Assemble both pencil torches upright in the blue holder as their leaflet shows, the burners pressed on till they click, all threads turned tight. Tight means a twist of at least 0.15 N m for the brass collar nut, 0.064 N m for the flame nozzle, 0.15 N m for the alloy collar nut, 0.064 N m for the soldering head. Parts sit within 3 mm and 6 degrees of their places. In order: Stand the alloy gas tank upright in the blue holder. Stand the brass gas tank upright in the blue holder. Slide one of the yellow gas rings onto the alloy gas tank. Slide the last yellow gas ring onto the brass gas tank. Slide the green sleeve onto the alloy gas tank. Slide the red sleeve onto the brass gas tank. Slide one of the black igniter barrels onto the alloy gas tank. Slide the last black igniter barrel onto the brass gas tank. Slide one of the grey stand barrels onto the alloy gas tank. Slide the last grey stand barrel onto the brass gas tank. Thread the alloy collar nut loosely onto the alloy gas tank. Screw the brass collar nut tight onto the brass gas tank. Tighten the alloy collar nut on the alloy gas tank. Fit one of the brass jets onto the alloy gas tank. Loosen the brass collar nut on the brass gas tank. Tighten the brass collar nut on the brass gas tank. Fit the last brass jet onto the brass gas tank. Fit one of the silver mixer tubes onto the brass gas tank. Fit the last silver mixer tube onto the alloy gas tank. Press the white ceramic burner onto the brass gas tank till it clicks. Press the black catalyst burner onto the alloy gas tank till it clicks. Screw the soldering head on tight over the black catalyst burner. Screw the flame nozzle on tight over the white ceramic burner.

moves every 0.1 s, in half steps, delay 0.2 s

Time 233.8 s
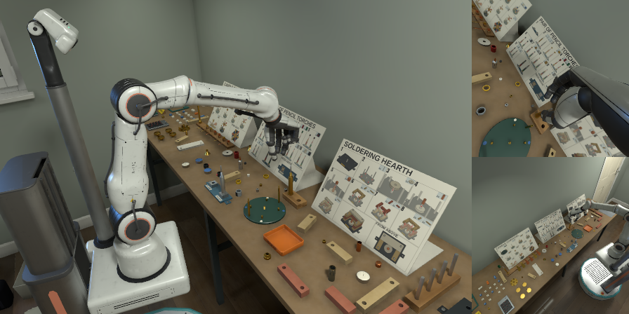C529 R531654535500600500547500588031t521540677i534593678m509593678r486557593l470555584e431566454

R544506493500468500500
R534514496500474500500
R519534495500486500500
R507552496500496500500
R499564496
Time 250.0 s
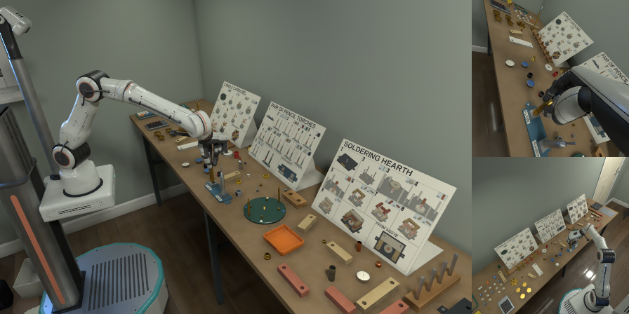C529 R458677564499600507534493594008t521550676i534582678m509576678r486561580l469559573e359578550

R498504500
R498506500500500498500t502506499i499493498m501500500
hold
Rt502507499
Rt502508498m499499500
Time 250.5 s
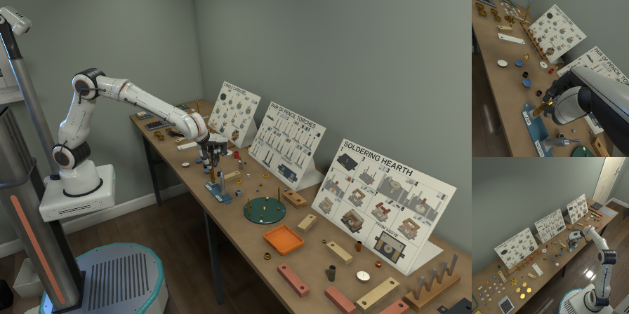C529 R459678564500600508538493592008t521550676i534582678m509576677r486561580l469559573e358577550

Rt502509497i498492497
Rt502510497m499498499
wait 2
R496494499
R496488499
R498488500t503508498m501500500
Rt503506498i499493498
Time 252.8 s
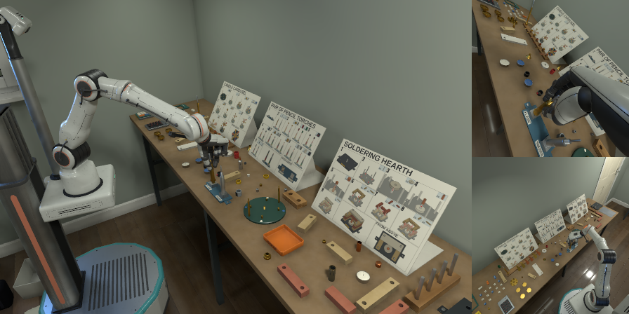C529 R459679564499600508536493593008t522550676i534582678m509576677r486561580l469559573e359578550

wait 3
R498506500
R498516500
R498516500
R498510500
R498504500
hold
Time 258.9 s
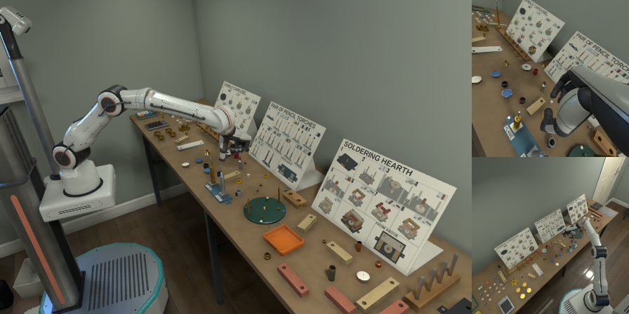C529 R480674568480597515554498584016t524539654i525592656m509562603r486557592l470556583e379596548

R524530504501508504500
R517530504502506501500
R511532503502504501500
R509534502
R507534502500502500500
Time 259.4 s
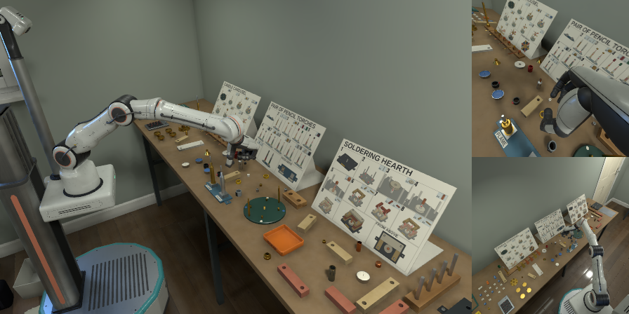C529 R486682569476595518559500581018t524539655i524594656m509562605r486557594l469556585e384604548

R504534501500502500500
R504534501500502502500
R502532501
R500532500
R498530500
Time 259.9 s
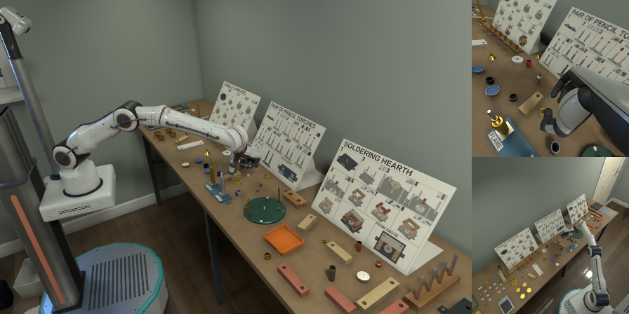C529 R488692570474595519560501580018t524539655i524594656m509562605r486557594l469556585e388610547

R498530500
R498526500
R498520500
R498516500
R498516500
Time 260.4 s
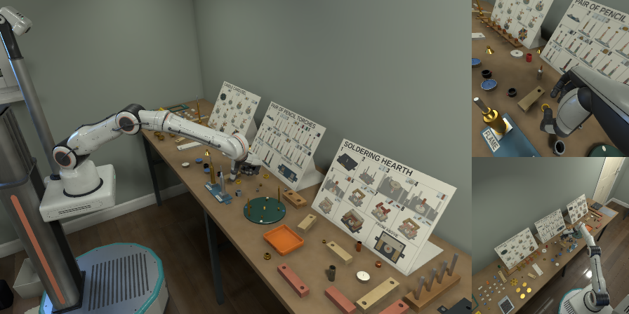C529 R488701570475595519560500580018t524539655i524594656m509562605r486557594l469556585e390614547

R498514500
R498512500
R498506500
hold
hold
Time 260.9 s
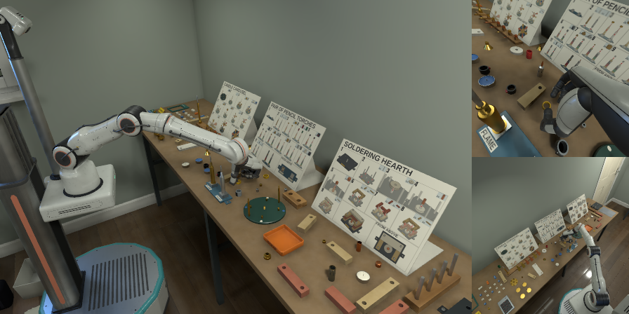C529 R488705570475595519560500580018t524539655i524594656m509562605r486557594l469556585e390615547

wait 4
R495508503
R491518506
R493522506
R497516503
R498508500
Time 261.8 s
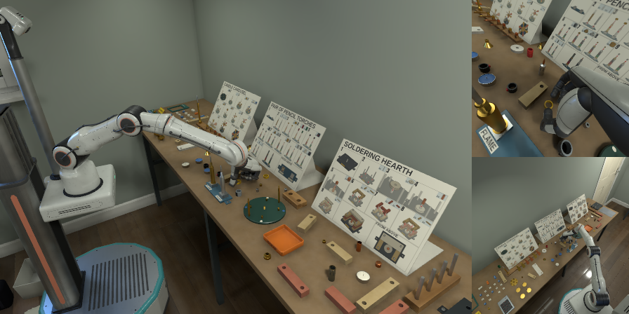C529 R487708571475595519560500580018t524539655i524594656m509562605r486557594l469556585e390615547

hold
R498500499500500498500
hold
hold
hold
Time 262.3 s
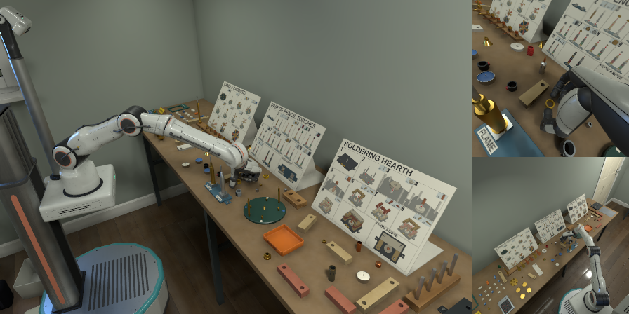C529 R487709571475595518560500580018t525539654i524594656m509562605r486557594l469556585e390615547

Rt499500501
Ri499501501
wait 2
Rt500505500i501495500
hold
Ri501495500
Ri500495500
Ri500495500
Rt499502500i500495500
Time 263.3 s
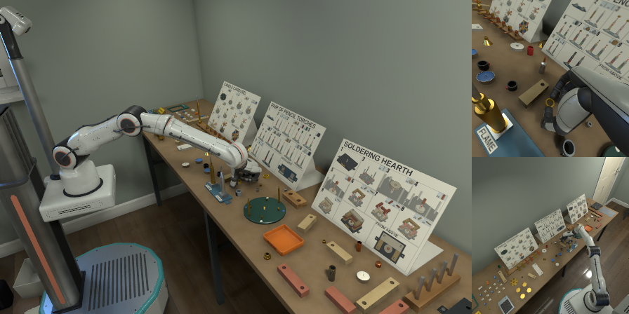C529 R487709570476595518560500580011t525544655i525590656m509562605r486557594l469556585e390615547

Rt500499499i500499499r500500499l501500499
R498500500t500501498i500498498m500500496r500500496l501500496
R498492500t500501499m500499495
R498474500t500503500i500497500m500500495r500500496l501501496
R498450500t500502500i500498500m500500495r500500496l501501497
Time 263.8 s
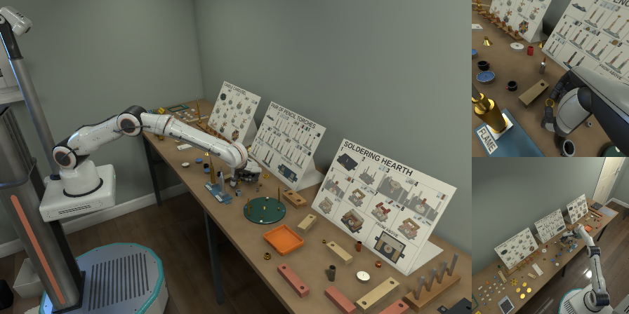C529 R487710570475595518560500580010t525543654i525587656m509562603r486557591l470556582e390615547

R498428500r500501497l500501497
R496408501m500501497r500501497
R496396499500502500500r500502498
R491394490500504500500
R484398477500508502500
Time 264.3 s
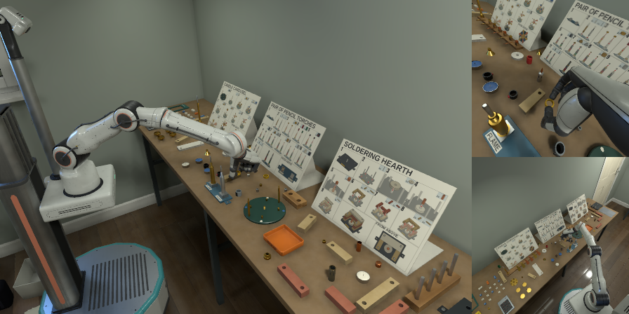C529 R487692570476595519561500579009t525544654i525586656m509562597r486558586l469557578e386607548

R476410463502514501500t500503499i500497499
R468422446502518501500m500500499l501500499
R459438432500524502500t500504499m500500498r499501498
R454452423500528502500i501496499m500500497r499501497l500501498
R455462427500526502500t501504499l500501498
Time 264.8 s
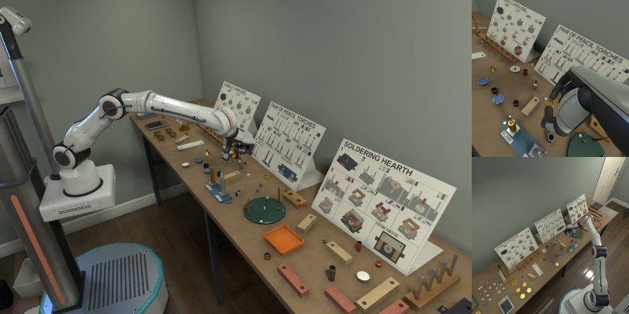C529 R482669562478595522569499573009t524544654i525586656m509562596r486559586l470557578e377595545

R462470437498522500500m500501498r500501498l500501498
R473486455498514500500t501504499r500501498
R483506473499508502500
R491524488499504502500
R495530497t500503499i500498499r500500501
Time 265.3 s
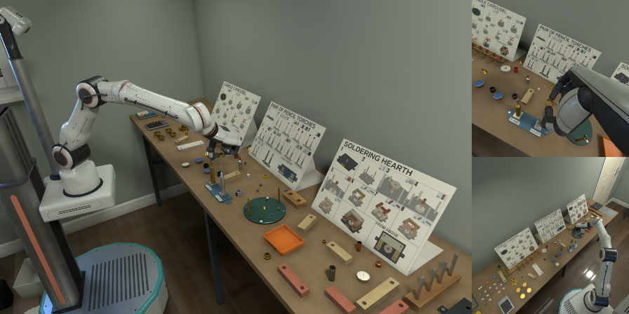C529 R472660544484595526584499555009t525544655i526586657m509563592r486560582l469558575e362583542

R496524499m500499502r500499502l501499501
R498510500500500500500m500499503r500499503l501499502
R498500500l501499502
Rm500500502l501500502
hold
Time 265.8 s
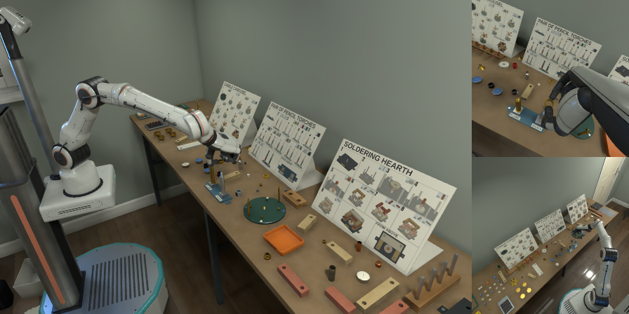C529 R472666543483595527584500554009t525544655i525586657m509562595r486559584l469557576e363583541

hold
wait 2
R498512499497500503500
R497530497495500505500
R498548499497500505500
R498556500
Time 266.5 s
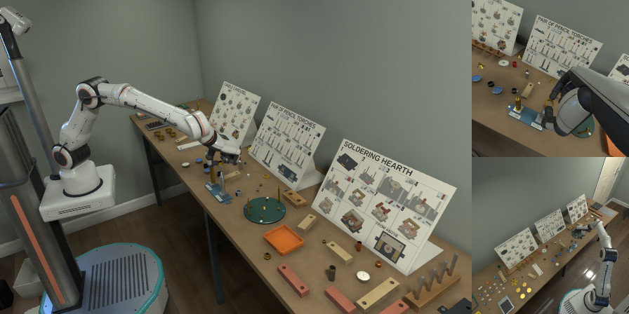C529 R471668542482595525584502554009t525544655i525586657m509562596r486559585l470557577e363583541

R498550500
R496540501
R498530499
R498528500
R498542500
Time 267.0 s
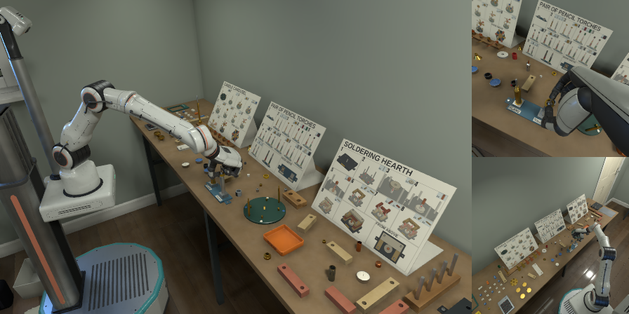C529 R471682542480595524584504554009t525544655i525586657m509562596r486559585l470557577e367587540

R498560500
R498566500
R498562500
R498550500
R498532500t501503499
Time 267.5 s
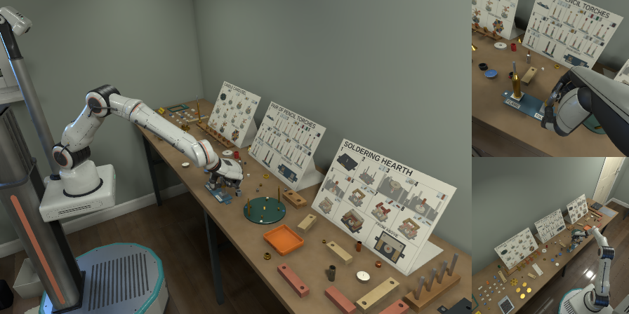C529 R471698542480595524584504554009t525544655i525586657m509562596r486559585l470557577e372592538

R498512500i500497499
hold
Ri500498499
hold
Rt500502499
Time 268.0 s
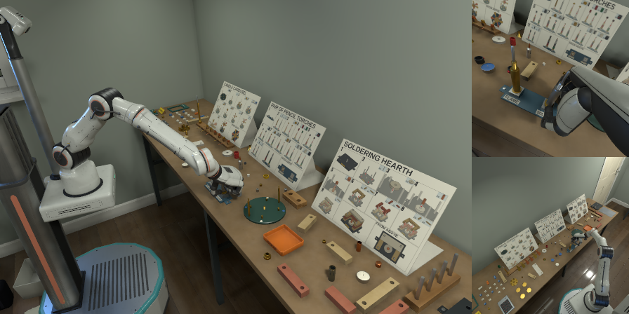C529 R471703542480595524584504554009t525544655i525586657m509562596r486559585l470557577e373593538

Rt500501500i500499500
Rt500499500i500501500
R498496500t500499500
R496492501t500498500i500502500
R496474501t500497500i500503500
R498450500t500494500i499507500m500500501r500500501l500500501
R498424500t499496500m500499505r500500503l500498503
R498406500t499498500m500499507l501498504
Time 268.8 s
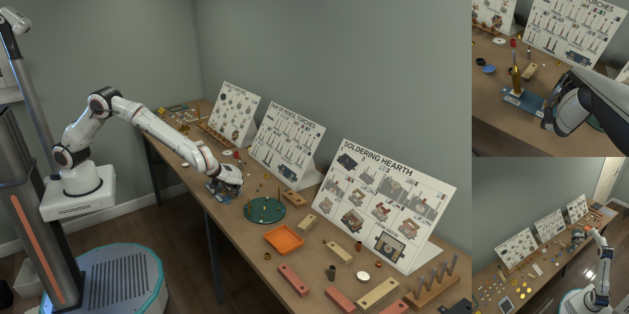C529 R471699542480595524584504554013t525541655i525589657m509563596r486559585l470557577e372592538

R498398500m500500507r500500503l501498504
R496398501t500501500r500500503l500500503
R497402503m500500502r500500503l500500503
R499408502m500500501r500500503
R501428504500504502500r500499502
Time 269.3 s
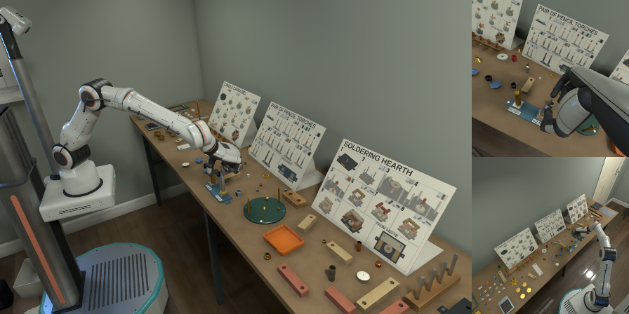C529 R471674542481595524584503553019t524538655i524595657m509562604r486559590l469555583e365585541

R506456507500510502500
R516486515500520500500r500499501
R526508522502530500500m500500501r500499501
R535522533501542498500r500499501
R542528537500550498500
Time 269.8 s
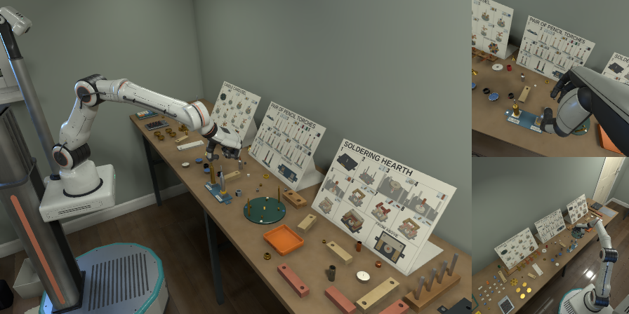C529 R475662545484595527591504541018t524539655i524595657m509562605r486558593l470555584e361581544

R542528537499550496500
R539528534499548496500
R532524531499542496500
R530522530499540496500
R527520526499536496500
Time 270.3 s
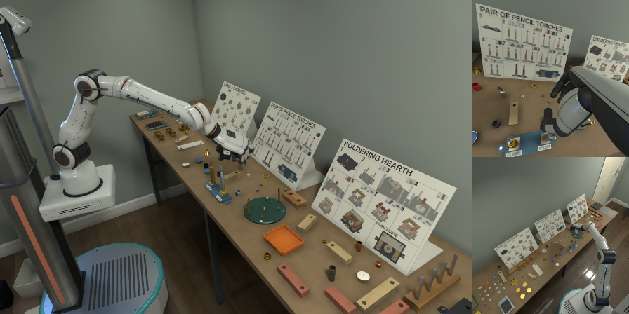C529 R487670554497595532600504498018t524539655i524595657m509562606r486557594l470555584e359578551

R524516523497530497500
R522514521497526497500
R520514522499526496500
R519514520500524498500
R519514518498522499500
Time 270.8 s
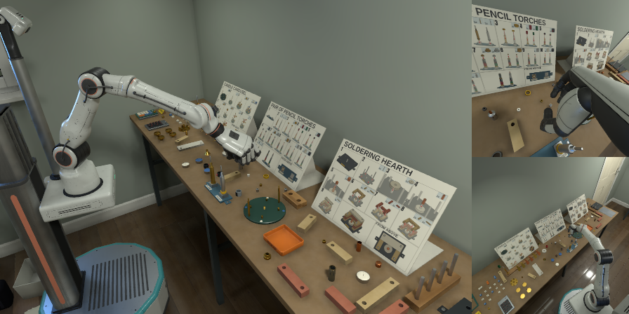C529 R495675561507595531595503469018t524539655i524595657m509562606r486557594l470555584e360578557

R516512517498522499500
R516510517500522498500
R519510518500522498500
R517514519498520499500
R517516520498522499500
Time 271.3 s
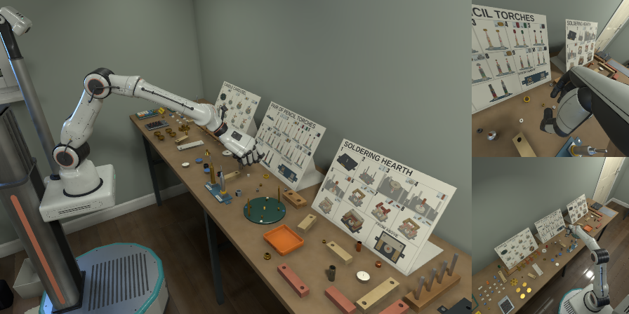C529 R500678564514595529588502452018t524539655i524595657m509562606r486557594l470555584e363580560

R521514520498526499500
R524516523498530500500
R529520528500534500500
R537526534500542498500
R542530539498548499500
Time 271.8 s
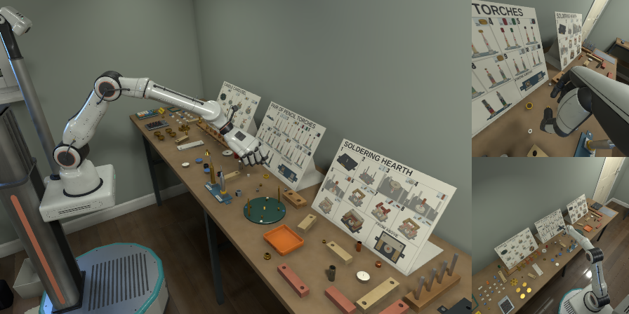C529 R508683571521595523571502429018t524539655i524595657m509562606r486557594l470555584e371586567

R538536538498544499500
R532542529498538499500
R521560518498526500500
R511572512498512500500
R503564503500504498500
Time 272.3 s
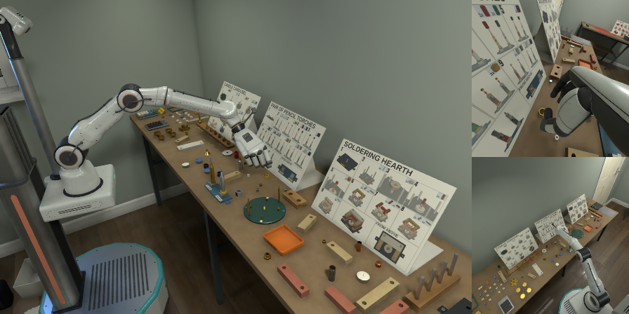C529 R518694578528595513540500408018t524539655i524595657m509562606r486557594l470555584e385605578

R499544502
R498520499
hold
R498498499
hold
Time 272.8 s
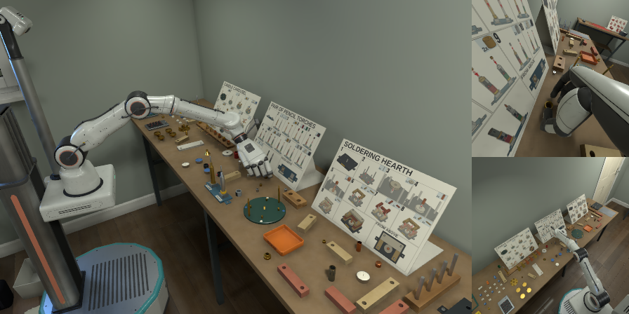C529 R519705579529595512539500408018t524539655i524595657m509562606r486557594l470555584e387610579

R498498500
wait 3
R499508494
R498518492500500502500
R498520492
R499514496
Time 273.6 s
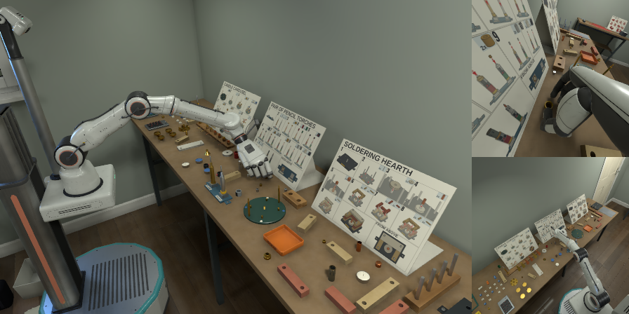C529 R519707578528595512539500408018t524539655i524595657m509562606r486557594l470555584e388611579

R498508499
hold
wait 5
Rt500505500i500495500
hold
Ri501495500
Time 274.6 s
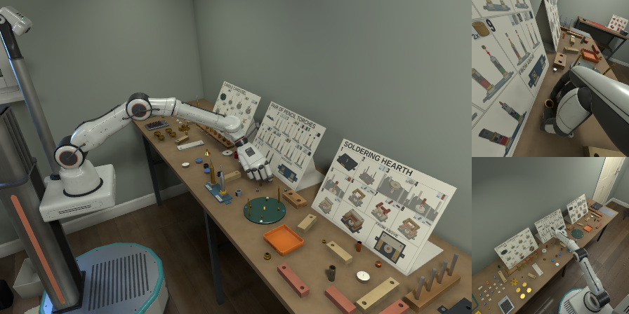C529 R519710578528595512539500408018t524539655i524595657m509562606r486557594l470555584e389612578

Ri501495500
Rt500501500i501495500
Rt500502500i500495500
Rt500499500i500499500
Rt500501499i500498499m500500497r500500498l501501498
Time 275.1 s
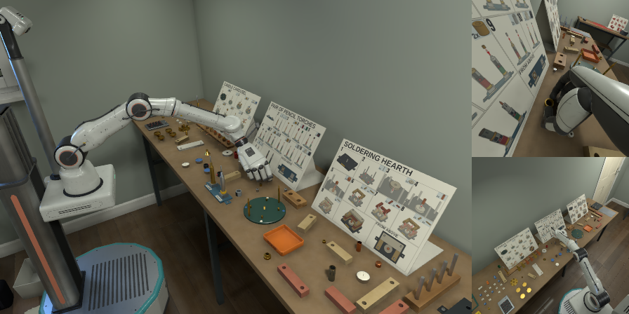C529 R519710578528595512539500408009t524544655i525587657m509562606r486557594l470555584e389612578

R498490500i500498498m500499495r500500496l501501496
R498474500t500503499i500497499r500500496
R498448499m500500495r500500496l500500496
R493428498i500498500r500501496l500501497
R480422495m500501497
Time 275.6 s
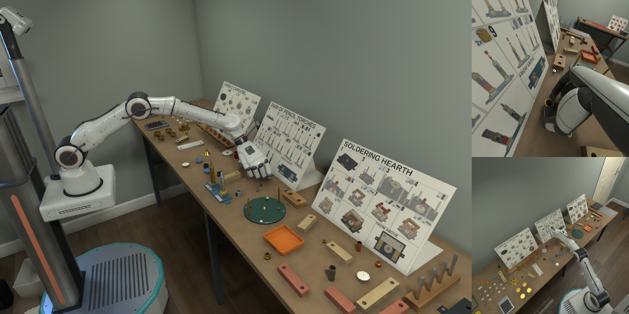C529 R518706578528595512539500408008t524544654i525586656m509561601r486557590l470556580e388611578

R463432491m500501498
R440438484
R419440479
R403440474t501503499i501497499
R401442475m500500499r499501498l500500499
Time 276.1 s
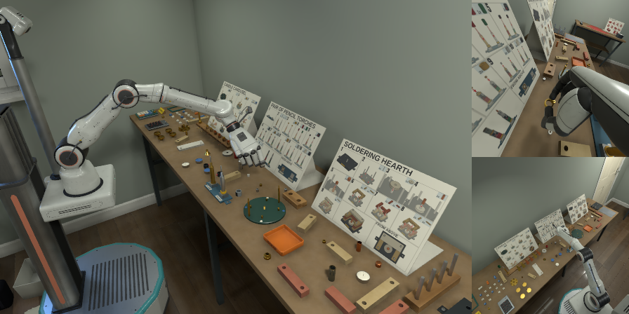C529 R508688575529595512539500408009t524544654i525586657m509562597r486558586l470557578e379596576

R399442475t501504499i501496498m500500498
R397440474m500500497r500501497l500501498
R399442473m500501497r500501497l501501498
R401442473t500504499m500501497l501501498
R409448475r500501498
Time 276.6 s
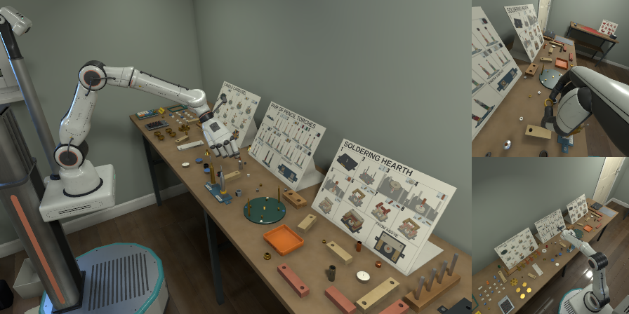C529 R479670568530595512539500408008t525544654i526585656m509563594r486559583l469558576e348572570

R421454478
R440472484
R460496489
R480518495
R493530498
